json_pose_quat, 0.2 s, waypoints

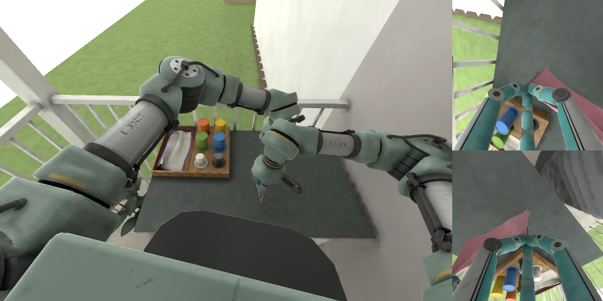R 378 -47 190, 3 5 -100, -40 91 3, 0, tips 0 -10 145, 5 3 144, -6 3 144. L 599 -70 190, 37 -3 -93, -55 -82 -19, 1, tips 0 9 145, 7 -4 144, -8 -5 145. Base. Head 12 52. Camera 98 15 708, 61 12 -79, 20 -98 0
{"right": {"position": [0.378, -0.047, 0.190], "rotation": [0.021, -0.206, 0.978, 0.021], "gripper": 0.000, "thumb": [0.000, -0.010, 0.145], "index": [0.005, 0.003, 0.144], "middle": [-0.006, 0.003, 0.144]}, "left": {"position": [0.599, -0.070, 0.190], "rotation": [0.044, -0.935, 0.301, -0.184], "gripper": 0.001, "thumb": [0.000, 0.009, 0.145], "index": [0.007, -0.004, 0.144], "middle": [-0.008, -0.005, 0.145]}, "base": [0.000, 0.000, 0.000], "head": [0.201, 0.901]}

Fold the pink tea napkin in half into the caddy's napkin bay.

{"right": {"position": [0.397, -0.037, 0.221], "rotation": [0.025, -0.232, 0.972, 0.026], "thumb": [0.000, 0.000, 0.140], "index": [-0.006, -0.004, 0.136], "middle": [0.006, -0.004, 0.136]}, "left": {"position": [0.619, -0.048, 0.222], "rotation": [0.055, -0.942, 0.277, -0.184], "gripper": 0.000, "thumb": [0.000, -0.002, 0.140], "index": [-0.006, 0.004, 0.136], "middle": [0.006, 0.003, 0.136]}, "head": [0.203, 0.901]}
